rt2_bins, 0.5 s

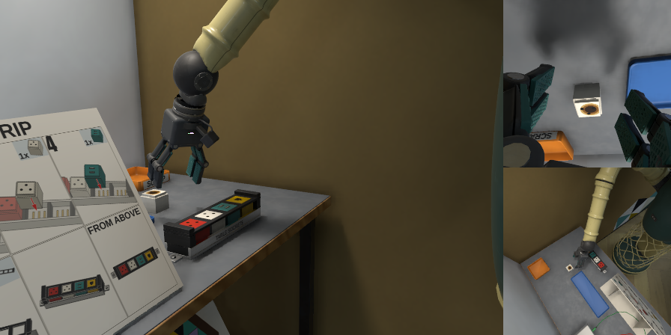R 816 78 872, 36 4 -93, 10 99 8, 80. Camera 5 579 1114, 73 -65 -24, -67 -74 -2

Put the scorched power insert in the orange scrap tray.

0 158 130 120 114 110 192 72
